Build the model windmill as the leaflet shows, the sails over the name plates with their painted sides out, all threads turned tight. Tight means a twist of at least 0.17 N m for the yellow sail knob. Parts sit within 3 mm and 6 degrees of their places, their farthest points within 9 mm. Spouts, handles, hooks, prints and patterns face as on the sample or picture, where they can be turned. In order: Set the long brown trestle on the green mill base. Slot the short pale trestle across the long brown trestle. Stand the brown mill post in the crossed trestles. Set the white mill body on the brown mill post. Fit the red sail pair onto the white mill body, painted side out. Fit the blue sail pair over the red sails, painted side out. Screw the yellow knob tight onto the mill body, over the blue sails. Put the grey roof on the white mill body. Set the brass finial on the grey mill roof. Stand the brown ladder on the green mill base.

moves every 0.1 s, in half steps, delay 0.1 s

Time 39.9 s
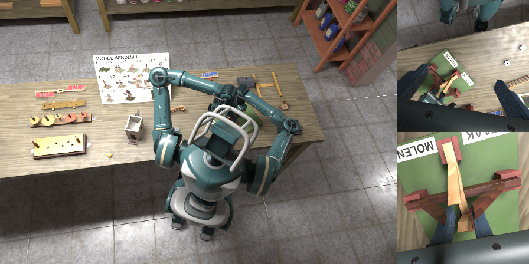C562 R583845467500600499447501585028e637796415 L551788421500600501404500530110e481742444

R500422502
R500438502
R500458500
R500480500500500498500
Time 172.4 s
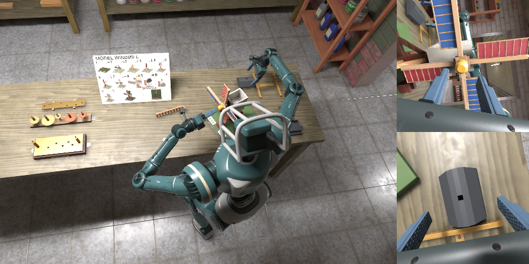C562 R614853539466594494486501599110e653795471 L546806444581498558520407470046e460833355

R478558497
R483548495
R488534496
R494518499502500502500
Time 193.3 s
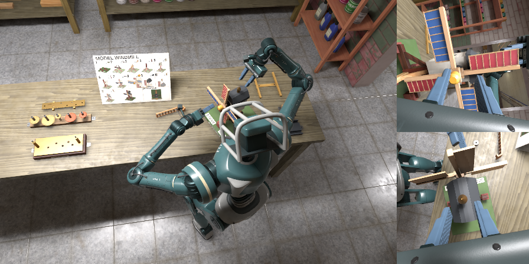C562 R580772466466592479446500584038e654771468 L539797449572507569536411472040e454820358

L449464545518472513500
L450470545522474512500
L457476542526478512500
L464480537530482513500
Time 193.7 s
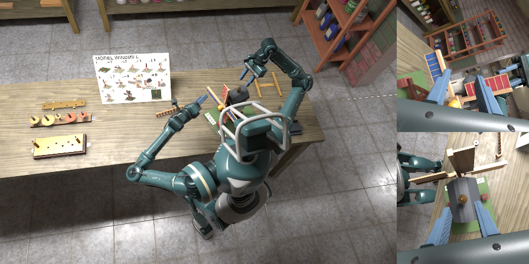C562 R580772466467592479446500584038e654771468 L530790457559503581548419468040e454820360

L470486534532488513500
L482494527532496515500
L494502523532506517500
L501508520527512518500
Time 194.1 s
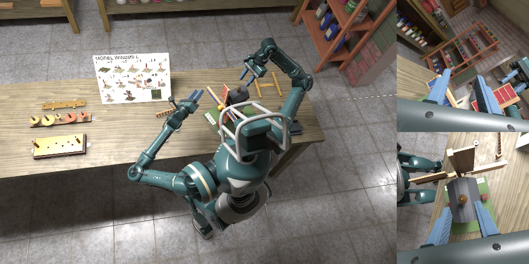C562 R580772466467592479446500584038e654771468 L525788464556488582559436451040e454819361

L501514516521514520500
L500518512515514519500
L500522510511516520500e487384518
Re502498498 L505530509508520524500e502404527
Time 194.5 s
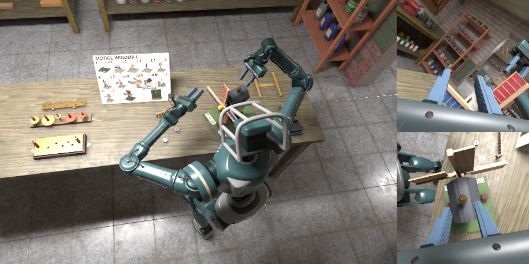C562 R580772466467592479446500584038e654770468 L525791467566486574561452436040e449794364

L507536507506524525500e511412532
L505540507504526527500e520420540
L503544505500526526500
L499546504496526528500
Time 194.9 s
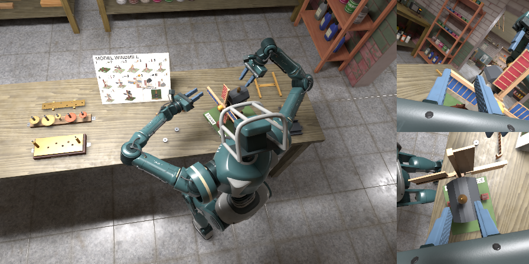C562 R580772466467592479446500584038e654771468 L527798468579496561556465425040e451781369

L493548503493526529500
L489548504493526529500
L485548504491524529500
L483548503491522529500
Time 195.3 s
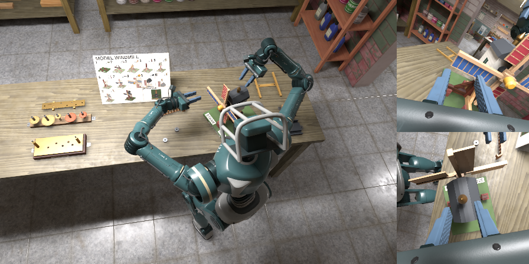C562 R580772466467592479446500584038e654770468 L525810469589518543546473416040e459769380

L479546503489522529500e527490535
L475546502487520528500e521504532
L469546503487518530500e518510527
L467546503489518533500e518514529
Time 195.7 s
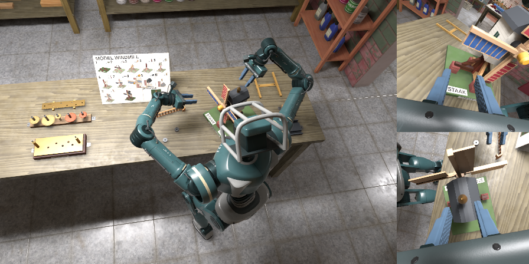C562 R580772466467592479446500584038e654770468 L519820470587541527539475411040e464769386

L465544503489518533500e518516527
L463542504487516532500e522518530
L459540504487514532500e522518530
L457540505487514534500e528514529
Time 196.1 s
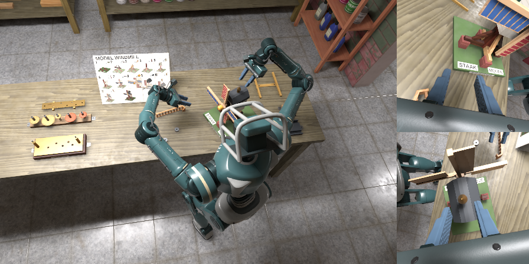C562 R580772466467592479446500584038e654771468 L512828470579560514535475409040e467771391

L457536505489512535500e530510531
L457536505489510535500e530512529
L456534507491510535500e530514527
L456532509492508537500e530512527
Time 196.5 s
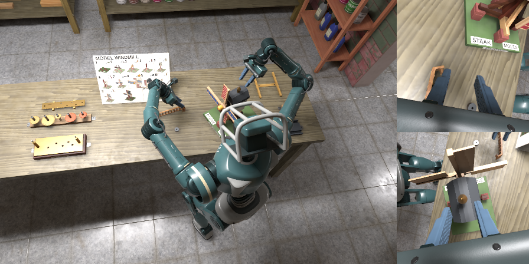C562 R580772466467592479446500584038e654770468 L502837472559581500533476409040e475775399

L458530510492506537500e531512525
L462530510494506538500e532508525
L466530511496504538500e529504521
L472528512498502538500e524502516
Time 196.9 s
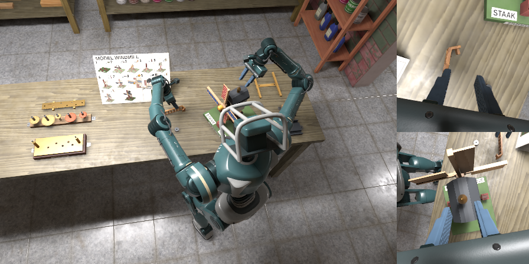C562 R580772466467592479446500584038e654770468 L494843474538592495535481408040e480777403

L482530513502502539500e518500513
L496532516506502537500e515496510
L508530515507502533500e515496508
L512524512506502525500e513500508
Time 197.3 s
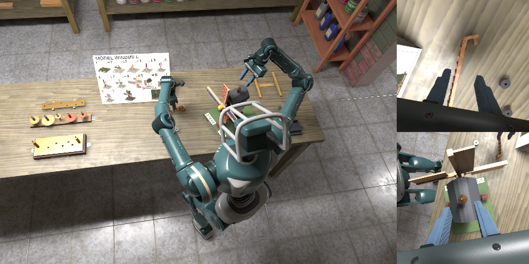C562 R580772466467592479446500584038e654770468 L491850477508600497538494408040e485777406

L511516508506502515500
hold
hold
hold
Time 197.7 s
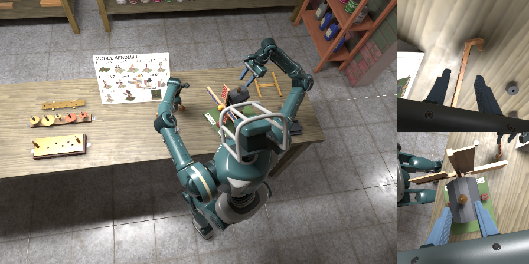C562 R580772466467592479446500584038e654770468 L493852478501600500537499407040e486777406

L500508500
L500520500498498502500
L498536500
L498548502
L498550500
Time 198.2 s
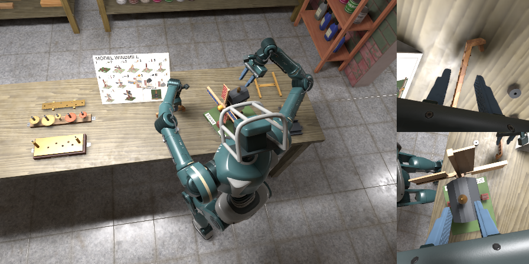C562 R580772466466592479446500584038e654770468 L493858478501600499538498407040e487781408

L500542500e500534502
L500528500e498526500
L500516500
L500506500
